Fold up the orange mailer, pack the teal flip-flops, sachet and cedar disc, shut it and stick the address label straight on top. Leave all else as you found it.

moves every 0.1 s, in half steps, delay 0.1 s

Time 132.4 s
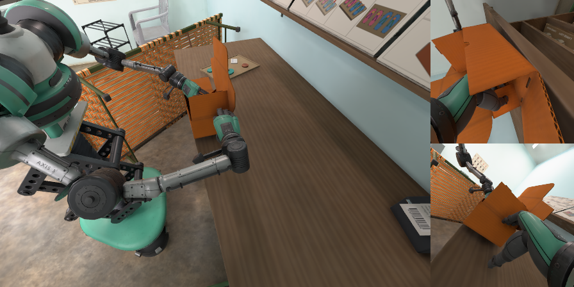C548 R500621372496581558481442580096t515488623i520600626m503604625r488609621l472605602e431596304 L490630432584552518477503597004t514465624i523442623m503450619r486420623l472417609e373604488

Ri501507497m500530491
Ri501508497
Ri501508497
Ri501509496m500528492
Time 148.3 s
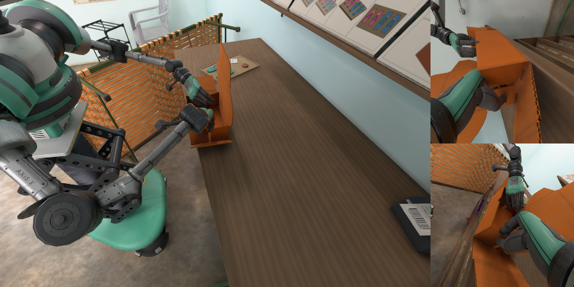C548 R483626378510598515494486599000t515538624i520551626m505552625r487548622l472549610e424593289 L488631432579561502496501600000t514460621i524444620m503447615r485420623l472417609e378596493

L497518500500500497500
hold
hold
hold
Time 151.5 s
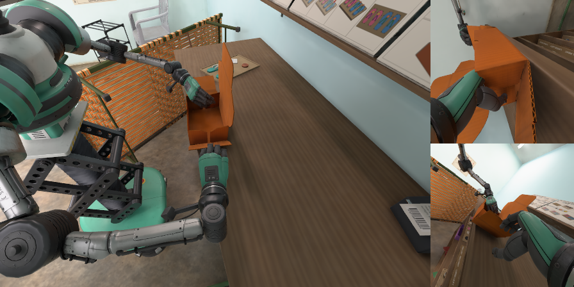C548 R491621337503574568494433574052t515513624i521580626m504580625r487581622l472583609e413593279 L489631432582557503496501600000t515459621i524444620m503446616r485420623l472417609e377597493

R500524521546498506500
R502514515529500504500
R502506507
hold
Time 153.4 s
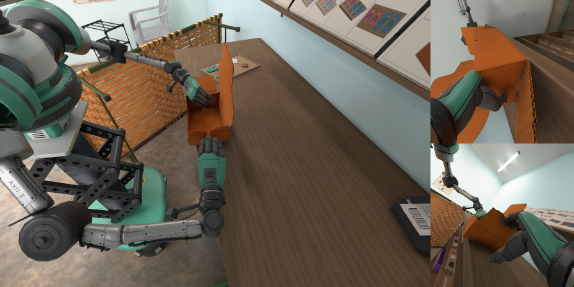C548 R489621346502555584498416555091t515494625i521600626m504599626r488598622l473596607e412602287 L489631432582557503496501600000t515459621i524444620m503446616r485420623l472417609e377597493

R496482540493500499500t500496499l500506497e497492489
R497484543492500500500
R494488546492500500500
R494486551490500499500
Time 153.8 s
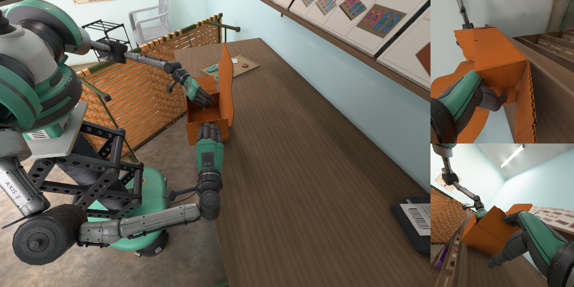C548 R488617354501560580498420560096t515488623i521606624m504606626r488606622l472604602e411601285 L489631432582557503496501600000t515459621i524444620m503446616r485420623l472417609e377597493

R493490553490500499500
R494492551493500499500
R495498547493500499500
R497502543490500499500
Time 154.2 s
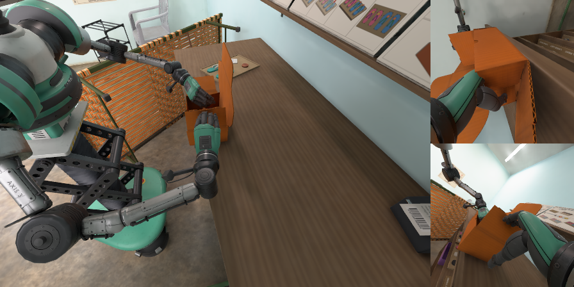C548 R486615365501565576497424565096t515488623i521606624m504606626r488606622l472604603e412601286 L489631432582557503496501600000t515459621i524444620m503446616r485420623l472417609e377597493

R498504536490502499500
R499506528487502499500e508490497
R500506518490500499500e508488497
R500504508m499500499
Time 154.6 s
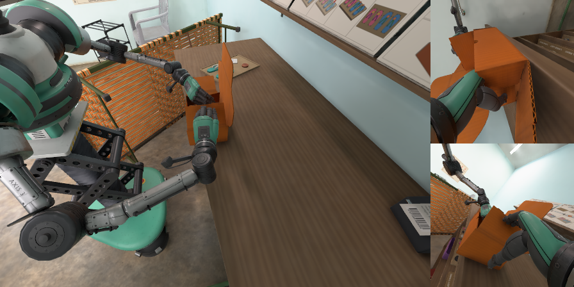C548 R486616372502571570497430571096t515488623i521606624m505606626r488606622l472604603e414601286 L489631432582557503496501600000t515459621i524444620m503446616r485420623l472417609e377597493

hold
R501504501499500501500m499501500
hold
hold
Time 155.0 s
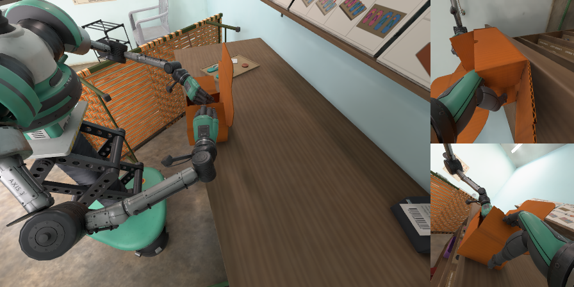C548 R485617372502571570497430571096t515488623i521606624m504606625r488606622l472604603e414600286 L489631432582557503496501600000t515459621i524444620m503446616r485420623l472417609e376596493

hold
L496518499
L493518499
L493518499
L491518498
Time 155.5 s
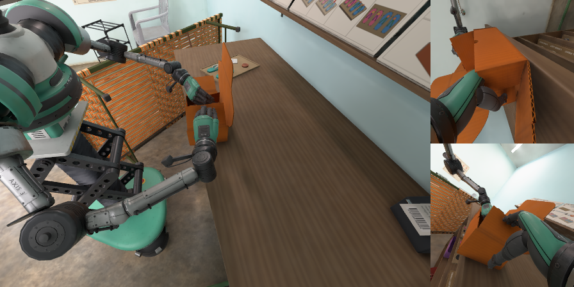C548 R486617372502571570497430571096t515488623i521606624m504607625r488606622l472604603e414600286 L489631432582557503496501600000t515459621i524444620m503446616r485420623l472417609e376596493

hold
R500500503 L491518498
hold
hold
L491516498
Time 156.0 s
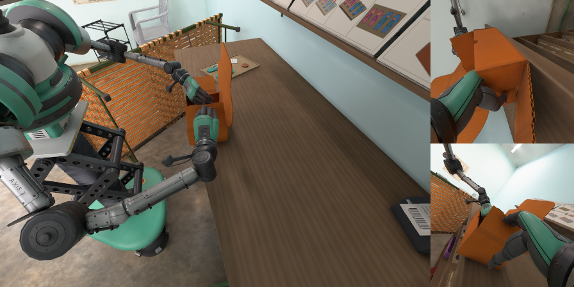C548 R486617372502571570497430571096t515488623i521606624m504607625r488606622l472604603e414600286 L488631433582557503496501600000t515459621i524444620m503446616r485420623l472417609e376596494

Rm501500500 L490516496
L490514496501502490500
L491512498
hold
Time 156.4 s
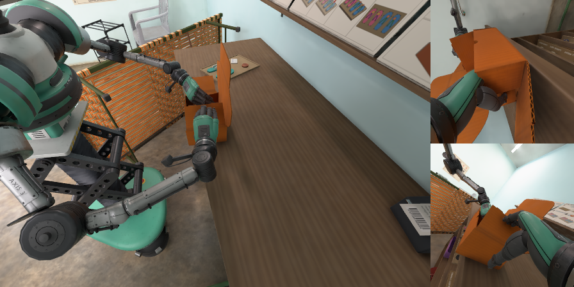C548 R486617372502571570497430571096t515488623i521606624m505606625r488606622l472604603e414600286 L487631432582556503496501600000t515459621i524444620m503446616r485420623l472417609e375596494

Rm499500501
hold
hold
Rm499499500
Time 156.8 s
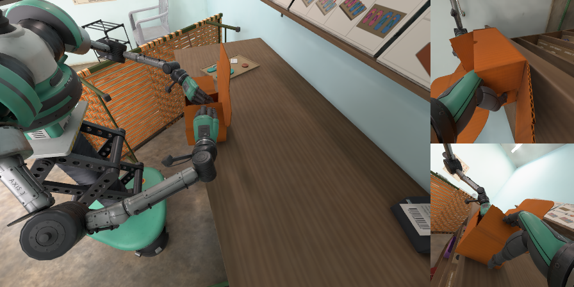C548 R486617372502571570497430571096t515488623i521606624m505607626r488606622l472604603e414600286 L487631432583556503496500600000t515459621i524444620m503446616r485420623l472417609e375596494

R496504504496502499500 L494514497
R488508511490502499500 L494516497
R487512515486500501500
R494512516484500499500m500499500 L496516499
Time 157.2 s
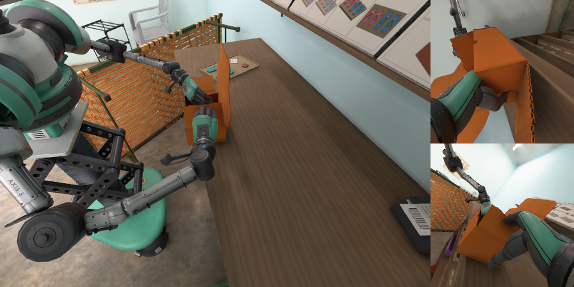C548 R484617373503574568497432574096t515488623i521606624m503607625r488606622l472604603e414600285 L487631432583556503496500600000t515459621i524444620m503446616r485420623l472417609e375596494

R498514514484500499500
R499516513486500501500
R499520513487500499500
R499522510489500498500m501497501
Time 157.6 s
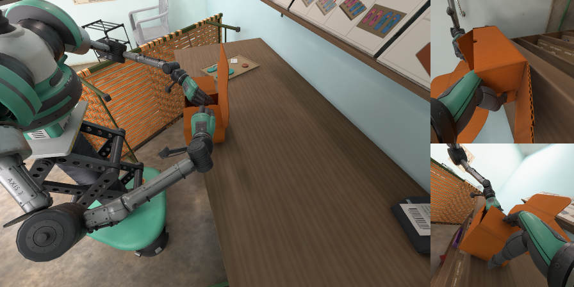C548 R483621376503580560498441580096t515488623i521606624m503608625r488606622l472604603e415598285 L487631432583556503496500600000t515459621i523444620m503446616r485420623l472417609e375596494

R499518507492500500500
Ri500499500m501496501
hold
R501500501499500499500
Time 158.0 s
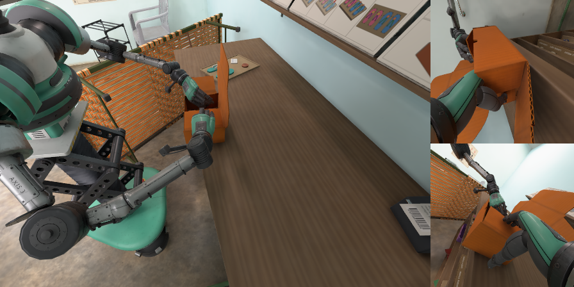C548 R483624377503584555498445584096t515488623i521607624m504607625r488606622l472604603e416598286 L487631432583556503496500600000t515459621i523444620m503446616r485420623l472417609e375596494

Ri501499501
hold
R502502507499500499500t500505502i500489502m500493500r500495500l500496502
R504500520495500493500t500511501i500484501m500488500r500489500l500491504
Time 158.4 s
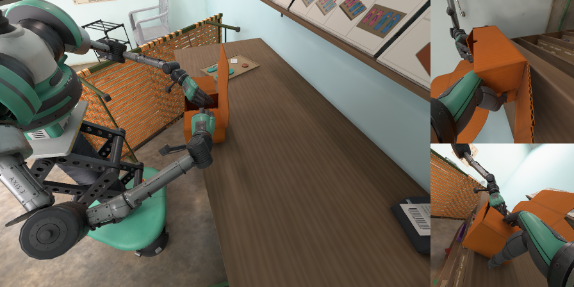C548 R483624377503584555497445584096t515488623i521606624m504607625r488606622l472604603e416598286 L487631432583556503496500600000t515459621i523444620m503446616r485420623l472417609e375596494

R504498528492502490500t500512501i500485501m500488500r500489500l500490505
R506498529492502490500t500512500i500487500m500488500r500489500l500490503
R507500525491502489500i499488500m500488500r500489500
R505506515484504488500t500505499i499494500m500489500r500489500l500495501
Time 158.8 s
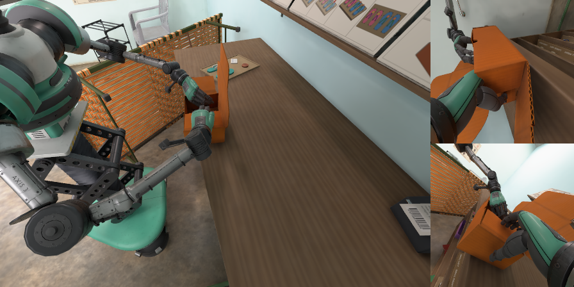C548 R484623382508585551495449586075t515501626i522590625m504593625r488593622l473591609e418598287 L487631432583556503496500600000t515459621i523444620m503446616r485420623l472417609e375596494

R505512507477506487500t500504500i499499500m500495500r500496500l500496500
R503514503475506486500t500505500m500497500r500496500
R504514504475506486500t500507500i500495500r500494500l500495500e512478492
R503516505475504486500
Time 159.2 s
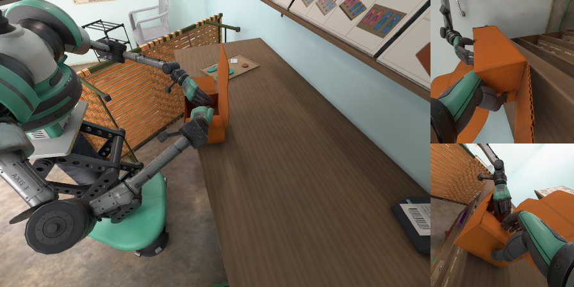C548 R485625383518591538493463593063t515507625i521586625m504584625r488584622l473584609e420595287 L487631432583556503496500600000t515459621i523444620m503446616r485420623l472417609e375596494

R504512504482504490500t500506500i500493500m500497500r500495500l500496500
R503506503491502495500t500507500m500496500r500496500l500496500
Rt500507500i499495500r500496500l500496500
Rt500507500i500495500m500497500
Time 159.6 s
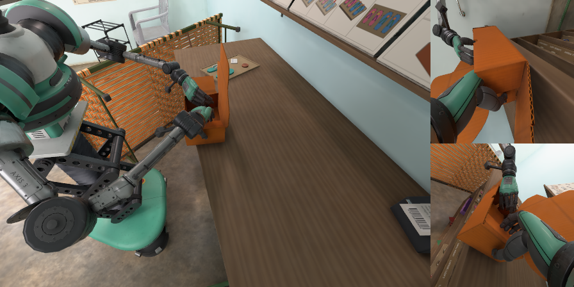C548 R486627383526593525493476597055t515511624i521581625m504580625r488577622l473579609e422592286 L487631432583556503496500600000t515459621i523444620m503446616r485420623l472417609e375596494

Ri500494500m500497500r500497499l500498500
hold
R501502501
Rl500499500
